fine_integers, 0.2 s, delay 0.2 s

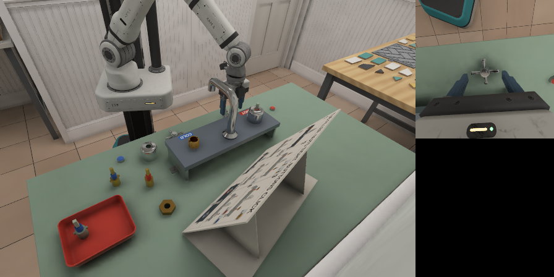R 356 447 867, 1 0 -100, -42 91 0, 78. Camera 1096 201 1414, -72 15 -68, 16 99 5
35629,44731,86742,-6691,30631,35,7806

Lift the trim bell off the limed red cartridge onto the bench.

40755,47386,93250,-6686,30645,16,7364
